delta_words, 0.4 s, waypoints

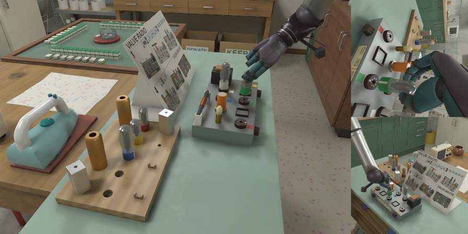R 228 374 785, -52 79 33, -54 -1 -84, 21, tips 16 29 124, 23 65 125, 6 65 125, -10 43 56, -22 42 51. Base. Camera 525, -1 56 83, 100 1 0

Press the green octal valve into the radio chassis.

R left 1 down 1 near 1 tipaway 0 close 15t502528490i498487496m499485494r500500500l500500500 B500500500
